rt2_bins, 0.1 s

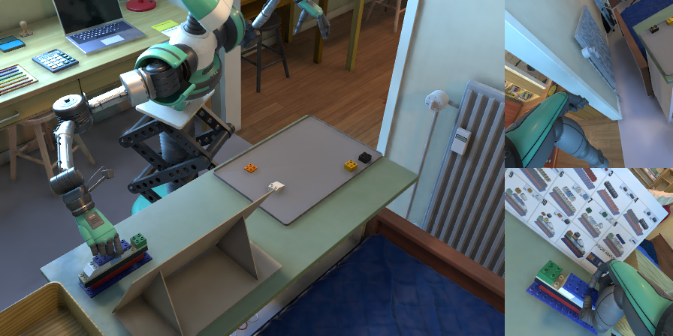R 203 -752 76, 4 -1 -100, 93 -37 4, 8, tips 17 31 106, 18 63 107, 6 45 63, -10 43 56, -22 42 51. L 362 437 211, 0 0 -100, -100 0 0, 96, tips 15 12 123, 21 -106 124, 4 -106 125, -13 -107 122, -28 -104 102. Base. Camera 876 -1443 1115, -29 71 -64, 92 38 1

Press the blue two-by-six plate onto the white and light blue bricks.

0 127 128 126 128 127 128 255 128 128 128 128 128 128 128 128 128 128 128 128 128 128 128 128 128 128 128 128 128 0 128 128 128 128 128 128 128 128 128 128 128 128 128 128 128 128 128 128
